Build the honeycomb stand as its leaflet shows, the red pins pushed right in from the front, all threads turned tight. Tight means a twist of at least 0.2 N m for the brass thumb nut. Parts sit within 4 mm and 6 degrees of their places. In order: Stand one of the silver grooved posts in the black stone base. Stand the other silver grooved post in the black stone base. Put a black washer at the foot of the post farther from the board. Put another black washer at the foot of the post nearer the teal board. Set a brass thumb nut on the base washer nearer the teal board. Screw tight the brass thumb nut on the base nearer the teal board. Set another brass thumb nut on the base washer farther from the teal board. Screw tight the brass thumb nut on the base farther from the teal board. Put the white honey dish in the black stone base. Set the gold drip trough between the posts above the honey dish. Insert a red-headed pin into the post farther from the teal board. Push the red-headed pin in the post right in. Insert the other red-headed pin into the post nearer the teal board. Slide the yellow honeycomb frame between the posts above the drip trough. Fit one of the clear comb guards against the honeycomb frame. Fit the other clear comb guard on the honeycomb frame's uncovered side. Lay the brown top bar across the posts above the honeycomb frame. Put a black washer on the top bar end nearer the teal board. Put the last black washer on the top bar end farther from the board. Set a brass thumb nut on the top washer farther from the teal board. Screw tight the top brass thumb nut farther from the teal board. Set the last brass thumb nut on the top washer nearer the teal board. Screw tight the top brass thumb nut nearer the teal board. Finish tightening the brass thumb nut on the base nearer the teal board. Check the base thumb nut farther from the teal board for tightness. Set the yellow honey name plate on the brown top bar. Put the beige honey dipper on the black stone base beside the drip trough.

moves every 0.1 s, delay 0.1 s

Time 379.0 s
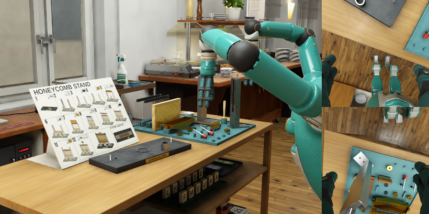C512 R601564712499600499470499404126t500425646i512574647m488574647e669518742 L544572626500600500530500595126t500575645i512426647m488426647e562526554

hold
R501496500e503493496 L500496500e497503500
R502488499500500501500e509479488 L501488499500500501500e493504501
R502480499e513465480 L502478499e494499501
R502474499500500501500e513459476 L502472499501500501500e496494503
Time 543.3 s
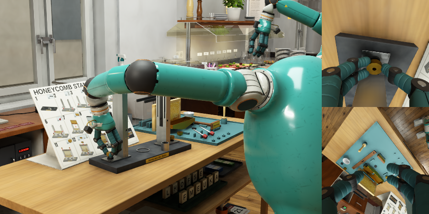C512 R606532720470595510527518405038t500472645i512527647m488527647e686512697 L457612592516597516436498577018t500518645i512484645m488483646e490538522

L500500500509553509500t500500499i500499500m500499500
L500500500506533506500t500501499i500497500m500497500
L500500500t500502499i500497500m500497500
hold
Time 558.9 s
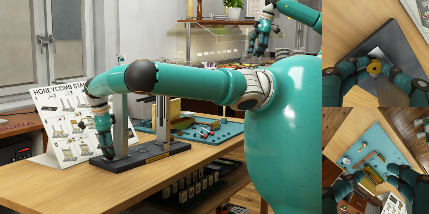C512 R606532720470595510527518405038t500472645i512527647m488527647e687512696 L457612592515597517493484599022t500520644i512481646m488481646e490537522

L500500500500500500500
L500500500499496499500
L500501500496476496500
L499501500493455492500
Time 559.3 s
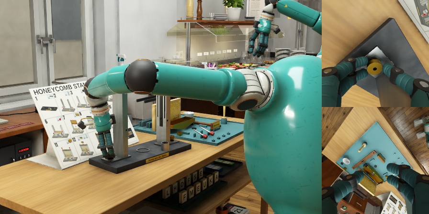C512 R606532720470595510527518405038t500472645i512527647m488527647e687512696 L457612592515597516491485598023t500520644i512480646m488480646e490537522

L499500499491445490500
L499500499491443490500t500503501i500502501m500502501
L500500499491444491500i500503501m500503501
L500500499492448491500m500499501
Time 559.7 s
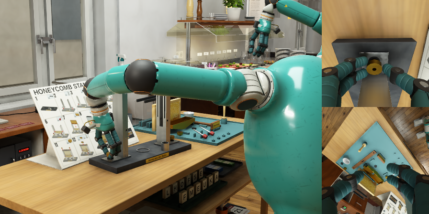C512 R606532720470595510527519405038t500472645i512527647m488527647e687512696 L457612591516597517424501565024t500521644i512480646m488480646e490537522

L500500500495467494500t500491498i500505498m500506498
L500500500499492499500t500480493i500512495m500513495
L500500501503522504500t500473488i500518492m500520492
L500500501507545508500t500479490i500516493m500518493
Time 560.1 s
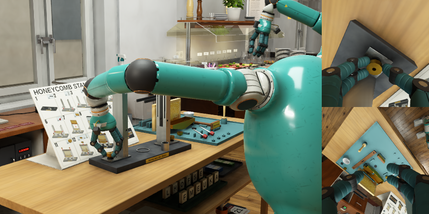C512 R606532720470595510527519405038t500472645i512527647m488527647e687512696 L457612591515597517404510526017t500518644i512484645m488482646e490537522

L500500501509555509500t500480491i500515494
L501499501509557510500t500486495i500511497m500513496
L501499501509557510500t500495498i500503499m500504499
L501499501508553509500t500500499i500498500m500499500e501498499
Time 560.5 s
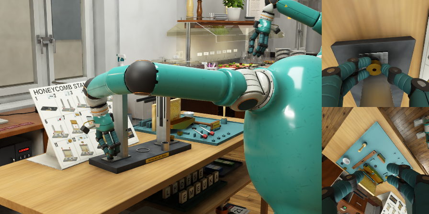C512 R606532720470595510527519405038t500472645i512527647m488527647e687512696 L457612591515597516454492589017t500518645i512485645m488483645e490538522

L501500501505533506500t500501499i500497500m500497500
L501500500502507501500i500497500m500497500
L500501499497478496500m500498500
L499501499493455492500i500499500
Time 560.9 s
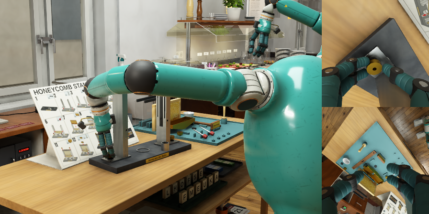C512 R606532720470595510527518405038t500472645i512527647m488527647e687512696 L457612592516597516490485598022t500520644i512482645m488481646e490538522

L499500500491445491500
L499500500491443491500t500503501i500500502m500502501
L500500499491443490500i500501502m500503501
L500500499492448491500t500493498i500504499m500505498
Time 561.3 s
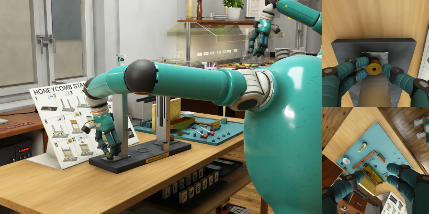C512 R606532720470595510527519405038t500472645i512527647m488527647e687512696 L457612592515597516424501565023t500520644i512481645m488480646e490538522

L499500500495468495500t500481493i500512495m500513495
L499500500499493499500t500474488i500517492m500518492
L500499500503522503500t500481492i500514495m500515494
L501499500507545507500t500484494i500513496m500515495
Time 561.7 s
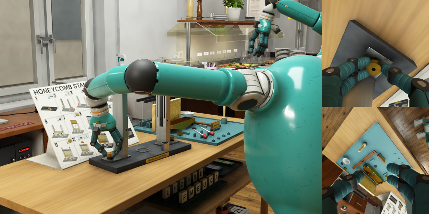C512 R606532720470595510527518405038t500472645i512527647m488527647e687512696 L457613591515597517404510527015t500516643i512484645m488483645e490538522

L501499500509554509500t500485494i500512496m500514495
L501499500509556510500t500488496i500508498m500510497e500497501
L500499500509557510500t500495498i500502499m500503499
L500499500509553509500t500499499i500498500m500498500
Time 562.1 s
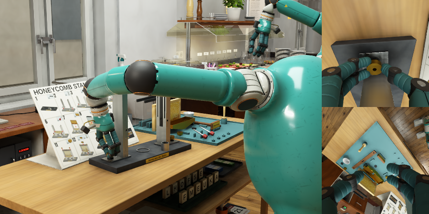C512 R606532720470595510527519405038t500472645i512527647m488527647e687511696 L457612591516597516454493589016t500518645i512485645m488484645e490537522

L500500500506532506500t500500499i500497500m500496500
L500500500502507502500t500500499
L500500500497478496500
L500500499493455492500
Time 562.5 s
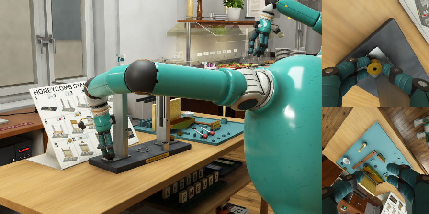C512 R606532720470595510527518405038t500472645i512527647m488527647e687512696 L457612592515597517490485598021t500519645i512482645m488481645e490538522

L499501499491446491500t500499499
L499501499491444490500t500502501i500497501m500501501
L500500500491443490500m500502501
L500499500491447491500t500498500i500501500m500501500
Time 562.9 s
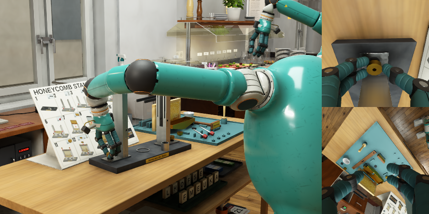C512 R606532720470595510527518405038t500472645i512527647m488527647e687512696 L457612591515597517418503557023t500520644i512481645m488480646e490537522

L500500500495468494500t500486495i500511497m500509497
L500501500499493499500t500476489i500519493m500517493
L500500500503522504500
L500500500507545508500t500482492i500514495m500516494
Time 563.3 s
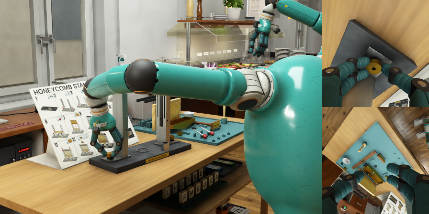C512 R606532720470595510527519405038t500472645i512527647m488527647e687512696 L457612591515597516404510527017t500517644i512484645m488482645e490537522

L500500500509555509500i500513496m500515495
L501499500509556510500t500487495i500509498m500511497
L501500501509556510500t500495498i500503499m500504499e500499500
L501500501509553509500t500500499i500498500m500498500
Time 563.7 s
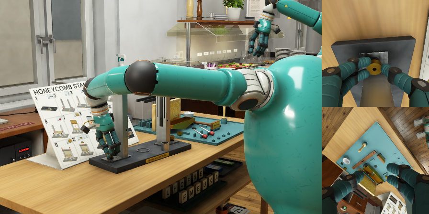C512 R606532720470595510527519405038t500472645i512527647m488527647e687512696 L457612591515597516454493588017t500518645i512485645m488483645e490538522

L500500501506533506500t500501499i500497500m500497500
L500499500502512502500
hold
hold
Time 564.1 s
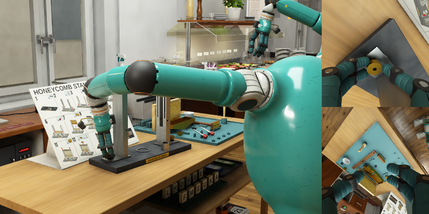C512 R606532720470595510527519405038t500472645i512527647m488527647e687512696 L457612592516597516493485599022t500520644i512482645m488481645e490538522

L500501500496476496500t500499500
L500501500493452492500
L499501500492444491500t500498500
L499500499491443490500t500499502i500496502m500501502
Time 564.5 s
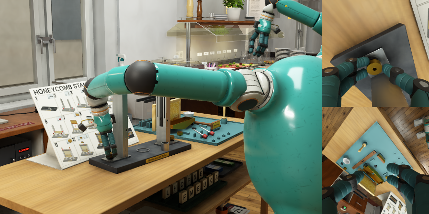C512 R606532720470595510527518405038t500472645i512527647m488527647e687512697 L457612592515597517458491591022t500520644i512482645m488480645e490538522

L500500499491443490500t500503502m500502502
L500500500491448491500t500503501m500503501
L500500500495468494500t500492497i500506499m500505498
L500500500499493498500t500481492i500514495m500512494
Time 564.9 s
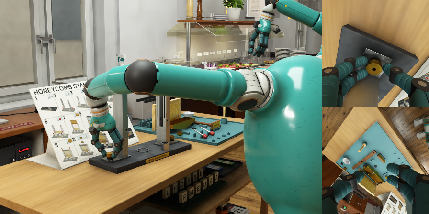C512 R606532720470595510527519405038t500472645i512527647m488527647e687512697 L457612591515597516404511524024t500522646i512479647m488481647e490538522

L500500500503522504500t500476490i500518494m500516494e500497501
L500500500507545508500t500485494i500510496m500511496
L500499500509554509500t500490496i500507498m500508497
L501499500509556510500t500493497i500505499m500506498
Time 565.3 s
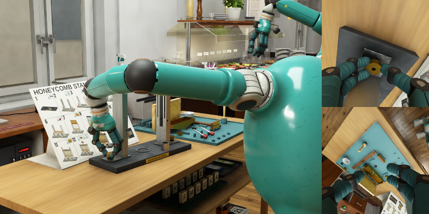C512 R606532720470595510527518405038t500472645i512527647m488527647e687512697 L457613592516597516421502562016t500517644i512483645m488484646e490538522

L501499500509557510500t500497499i500502500m500502500
L500500500509553509500t500500499i500499500m500499500
L500500500506533506500t500501499i500498500m500497500
L500500500502507502500t500501499i500497500m500496500
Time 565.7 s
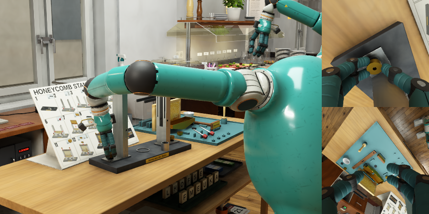C512 R606532720470595510527519405038t500472645i512527647m488527647e686512697 L457612592516597516488485598019t500519645i512483645m488483646e490538522

L499500500497478496500
L499500500493455492500
L499500500491445491500
L500500499491444490500t500503501i500502501m500502501
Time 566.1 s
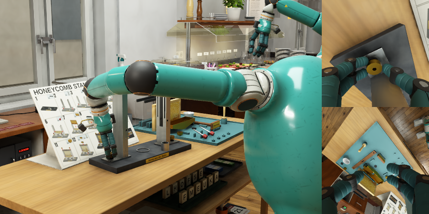C512 R606532720470595510527518405038t500472645i512527647m488527647e686512697 L457612592515597517449493586023t500520644i512480646m488480646e490538522

L500500499491444490500m500503501
L499501499492447491500i500500501m500500501e500497501
L500501500495467494500t500490497i500506498m500506498
L500499500499493499500t500479493i500513495m500514495
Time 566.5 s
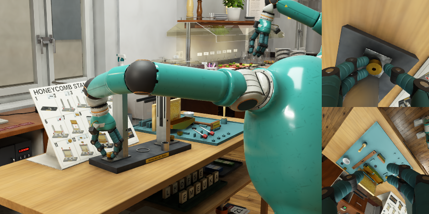C512 R606532720470595510527519405038t500472645i512527647m488527647e687512696 L457613591515597517405510530024t500522645i512481647m488481647e490537522

L500501500503522504500t500474488i500519492m500519491
L500500501507545508500t500479491i500516494m500517493
L501500501508555509500t500481492
L501499501509556510500t500486495i500510497m500512496
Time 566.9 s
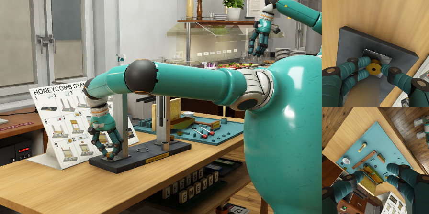C512 R606532720470595510527518405038t500472645i512527647m488527647e687512696 L457613591515597516421502561016t500517644i512484645m488483646e490538522

L501499500509557510500t500495498i500503499m500504499
L501500500509553509500t500500499i500499500m500498500
L500500501506533506500t500501499i500497501m500497501e500496501
L500500501502507501500i500497500m500496500
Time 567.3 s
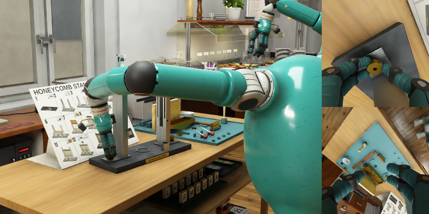C512 R606532720470595510527519405038t500472645i512527647m488527647e687512696 L457612591515597516483487598019t500520645i512484645m488483645e490539522

L500500500497478496500m500498500
L500500499493455492500m500499500
L500500499491446491500
L499500499491444490500t500499501i500501501m500502501
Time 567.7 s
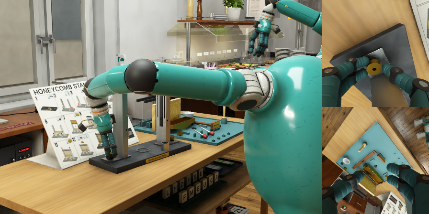C512 R606532720470595510527519405038t500472645i512527647m488527647e687512697 L457612592516597517458491590022t500520644i512481645m488480646e490537522

L499500500491443490500t500503502m500503501
L499500500491447491500t500502501i500497501m500499500
L500500500495467494500t500491497i500506499m500507498
L500500500499493499500t500480492i500513496m500514495
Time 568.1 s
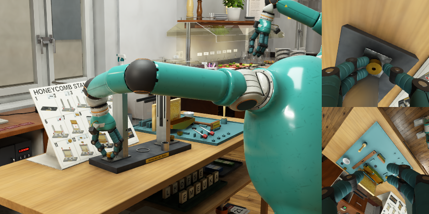C512 R606532720470595510527519405038t500472645i512527647m488527647e686512697 L457612591515597516404511524024t500522646i512481646m488480647e490537522

L500500500503522504500t500477490i500517494m500517494
L500500500507545508500t500486494i500511496m500511496
L501500500509555509500t500490496i500508497m500509497
L501500500509556510500t500493497i500506498m500506498
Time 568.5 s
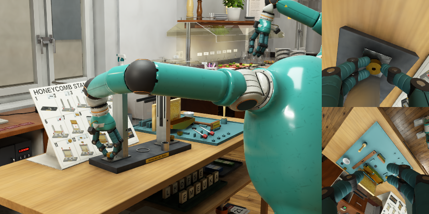C512 R606532720470595510527518405038t500472645i512527647m488527647e687512697 L457613592515597517421502561016t500517644i512484645m488484646e490538522

L500499500509557510500t500497499i500502500m500502500
L500499500509553509500t500499500i500499501m500499501
L500500500506533506500t500500499i500497500m500497500
Lt500502499i500496500m500496500
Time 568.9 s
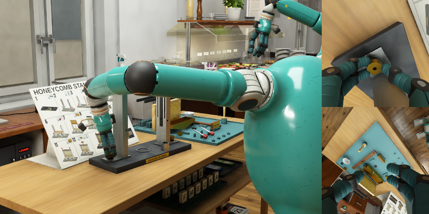C512 R606532720470595510527519405038t500472645i512527647m488527647e686512697 L457612592516597516489485598019t500519645i512483646m488483646e490539521

hold
L500500500500500500500i500498500
L500500500499496499500
L500500500496476496500
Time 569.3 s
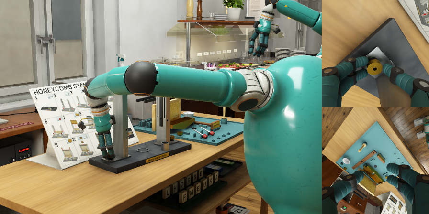C512 R606532720470595510527518405038t500472645i512527647m488527647e686512697 L457612592515597517493484599024t500521644i512480646m488480646e490539521

L499501500493455492500t500501500e500497501
L499501500492445491500i500499500m500499500
L499500500491443490500t500503501i500502501m500503501
L500499499491444490500i500503501
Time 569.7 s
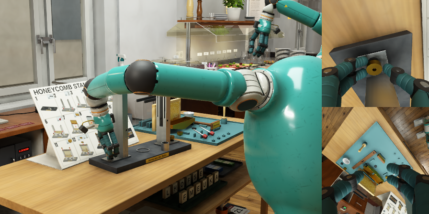C512 R606532720470595510527518405038t500472645i512527647m488527647e686512697 L457613592515597517431498573025t500522644i512479646m488479646e490538522

L500500499492448491500
L500501499495467494500t500497499i500501499m500502499
L500500500499492498500t500488496i500507497m500508496
L500500501503522504500t500479492i500513495m500515494
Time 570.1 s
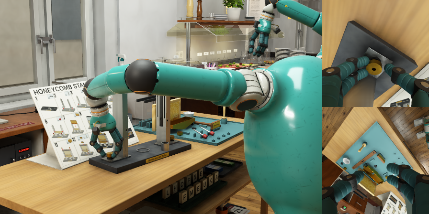C512 R606532720470595510527519405038t500472645i512527647m488527647e686512697 L457613591516597517403512521023t500522645i512482646m488481647e490537521

L500500501507545508500t500476489i500517493m500519492
L500499501509555510500t500483493i500513495m500515494
L500499501509557510500t500489496i500508497m500511496e500498501
L501499501509557510500t500496499i500502500m500503500
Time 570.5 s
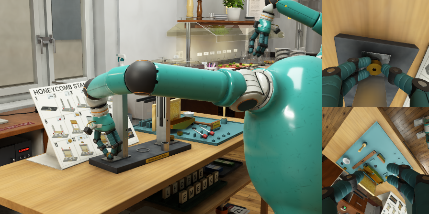C512 R606532720470595510527518405038t500472645i512527647m488527647e687512696 L457613591515597517436497577016t500518644i512485644m488483645e490538522

L501499501509553509500t500500499i500498501m500498501
L501501500505532506500t500501499i500497500m500497500
L501501500501507501500i500498500
L500500500497478496500
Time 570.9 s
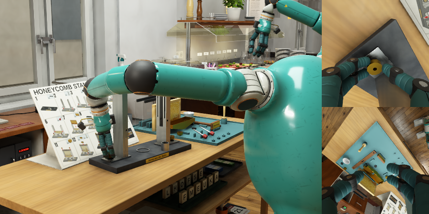C512 R606532720470595510527518405038t500472645i512527647m488527647e687512696 L457612592515597516491485598021t500520644i512482645m488481646e490538522

L500500500493455492500
L499500499491445491500
L499500499491444490500t500500502i500497501m500502501
L499500500491444490500t500499501i500501501m500502500
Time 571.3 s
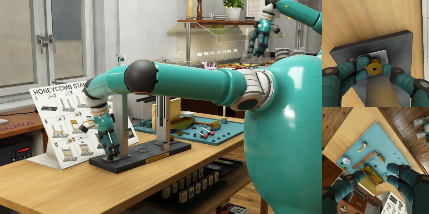C512 R606532720470595510527519405038t500472645i512527647m488527647e687512696 L457613591515597516432499573022t500520643i512482645m488480646e490538522

L500500500492447491500t500489497i500509498m500509498
L500500500495467495500t500479490i500518493m500518493
L500500499499493499500t500479490i500518493m500518493
L500500500503522504500t500483493i500514495m500514495
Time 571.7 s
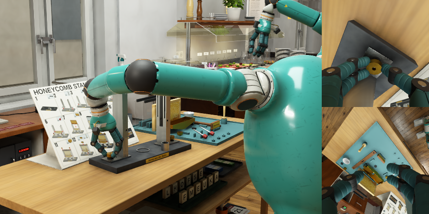C512 R606532720470595510527519405038t500472645i512527647m488527647e687512696 L457613591515597517403512521016t500517643i512484645m488484645e490537522

L500499500507545508500t500488496i500511497m500511497
L500499500509555509500t500490497i500509498m500509498
L500500500509556510500t500492497i500507498m500506498e499499502
L500500500509556510500t500496498i500502499m500502499
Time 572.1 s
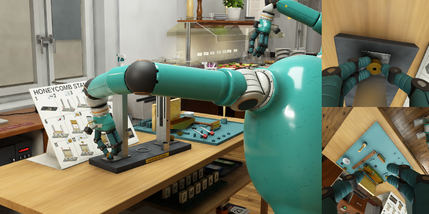C512 R606532720470595510527519405038t500472645i512527647m488527647e687512696 L457613591516597517428500570016t500518644i512485645m488484646e490538522

L500500500508553509500t500499499i500499500m500499500
L500500500505533506500t500501499i500497500m500497500
L499500500502507502500i500497500m500497500
L499501500497478496500
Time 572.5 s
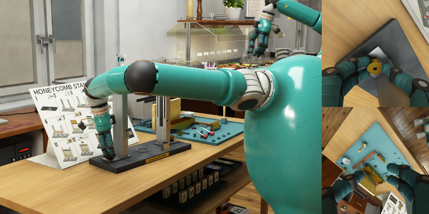C512 R606532720470595510527518405038t500472645i512527647m488527647e687512696 L458612592516597516491485599019t500520644i512483646m488483646e490538522

L499501500493455492500m500499500
L500500500491445491500
L500500499491444490500t500503501i500502501m500502501
L500500499491444490500t500494499i500505499m500505499
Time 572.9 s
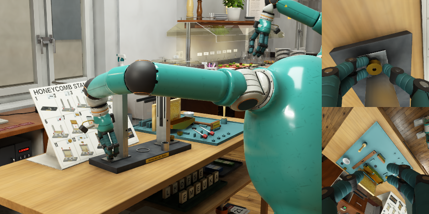C512 R606532720470595510527518405038t500472645i512527647m488527647e687512696 L457613591515597516432499573022t500520644i512481646m488481646e490538522

L499500500492447491500t500484494i500513496m500513496
L499500500495467495500t500475489i500518493m500519492
L500500500499493499500t500480491i500516494m500517493
L500499500504522504500t500481492i500516494m500518493
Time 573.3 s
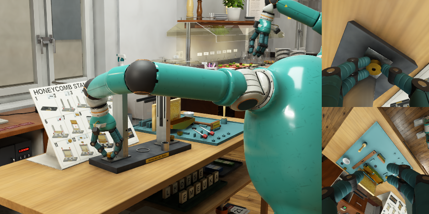C512 R606532720470595510527519405038t500472645i512527647m488527647e687512696 L457613591515597517403512521016t500517643i512484645m488483646e490538522

L500499501507545507500t500484493i500514494m500516494e500498501
L501499501508555509500t500485494i500513495m500515495
L501499501509556510500t500489496i500509497m500510497
L500499500509557510500t500496498i500503499m500503499
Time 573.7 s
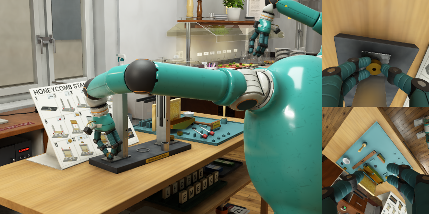C512 R606532720470595510527518405038t500472645i512527647m488527647e687512696 L457613592516597516436498577016t500517644i512485645m488485646e490538522

L500500500509553509500t500500499i500499500m500498500
L500500500506533506500t500501499i500498500m500496500
L499501500502512503500t500501500i500498500m500496500
Li500499500
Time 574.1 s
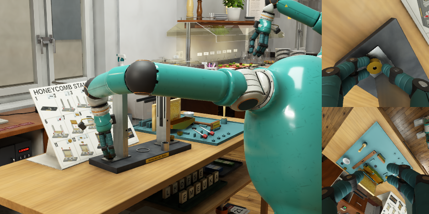C512 R606532720470595510527519405038t500472645i512527647m488527647e687512696 L457612592515597516492485599021t500520644i512482646m488482646e490538522

hold
L500500500500496499500
L499501499496476495500t500500499
L499502499493454492500
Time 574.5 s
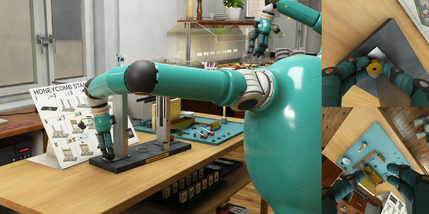C512 R606532720470595510527518405038t500472645i512527647m488527647e687512696 L457612592515597517491485598022t500520644i512482646m488480646e490538522

L499502500491445491500
L500501499491444490500
L500500499491443490500
L500500499492447491500t500501502i500502501m500502501
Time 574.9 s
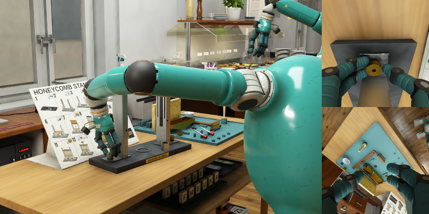C512 R606532720470595510527519405038t500472645i512527647m488527647e687512696 L457613591515597516424501565022t500520643i512482646m488480646e490538522

L500500499495467494500t500495502i500503501m500499501
Lt500497502
Lt500500501i500499500m500498500
Lt500494497i500506498m500507498
